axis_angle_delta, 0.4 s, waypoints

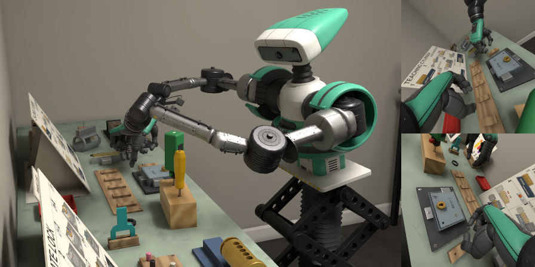R 509 -250 76, -5 -4 -100, 81 59 -7, 7, tips 17 31 107, 18 63 108, 6 43 74, -9 40 66, -21 39 59. L 626 -27 136, 9 -13 -99, -13 98 -14, 29, tips 15 -24 125, 23 -68 125, 6 -69 125, -10 -40 66, -21 -39 60. Base. Camera 923 1314 577, -35 -90 -26, -93 37 -1

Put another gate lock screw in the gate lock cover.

right position: 1.0 -4.6 -2.8; rotation: -0.03 0.00 1.00 6.9; gripper: 0.8; thumb: 0.0 0.0 0.0; index: 0.0 0.0 0.0; middle: 0.0 0.0 0.0; ring: 0.0 0.0 0.0; little: 0.0 0.0 0.0
left position: 0.0 0.0 0.0; thumb: 0.0 0.0 0.0; index: 0.0 0.0 0.0; middle: -0.1 -0.1 0.0; ring: 0.0 0.0 0.0; little: 0.0 0.0 0.0
